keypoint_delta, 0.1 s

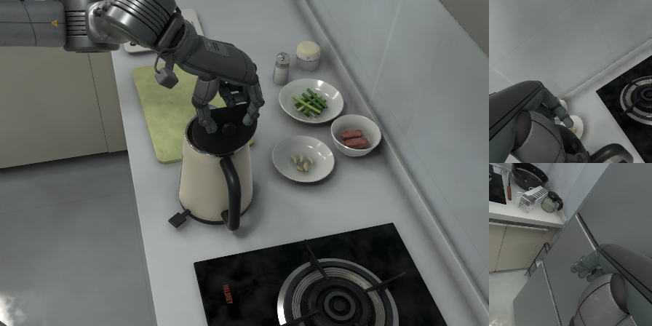R -459 650 -309, 0 100 0, 86 0 -50, 114, tips 18 -13 147, 25 124 148, 5 125 149, -15 125 145, -33 123 122. L 7 641 654, 5 100 -1, -96 5 -28, 27, tips 18 -25 148, 18 -86 149, 7 -52 88, -12 -48 79, -26 -46 71. Camera 943, 4 75 66, 100 -5 0

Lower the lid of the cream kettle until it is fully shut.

R500500500500500499500500499 L499518505503499508493499506t500496500i499505500m500500500r499500500l500500500
